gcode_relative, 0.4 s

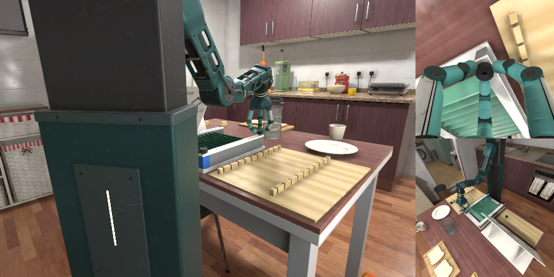R 548 -198 89, 0 0 -100, -100 -1 0, 26, tips 0 -22 153, 19 11 153, -18 10 152. Base. Camera -450 -238 322, 93 25 -26, 26 -97 -2

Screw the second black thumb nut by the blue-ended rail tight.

G91 G1 X0.6 Y-0.4 Z0.3 A-0.1 B0.3 C47.4 S28.1
M100 (thumb) 0.0 1.1 0.1
M100 (middle) -0.3 0.2 0.2
